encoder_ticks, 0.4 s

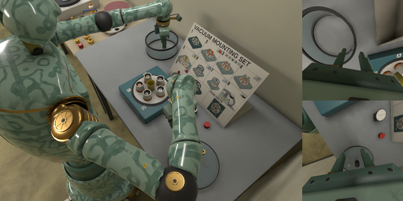R joints 117 72 -108 127 -119 103 -61, 392 -313 159, 1 0 -100, 99 -12 1, 47. L joints 86 7 -61 41 102 -119 40, 651 141 116, 1 0 -100, -48 -88 0, 40. Torso joints 297. Base. Camera 122 -597 842, 29 51 -81, 83 -56 -6
3377,2862,821,3490,694,3225,1354,47,3031,2131,1350,2512,3206,689,2504,40,297,0,0,2048

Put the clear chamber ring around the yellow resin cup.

3403,2962,806,3472,660,3272,1218,47,3032,2131,1350,2509,3205,690,2502,40,297,0,0,2048
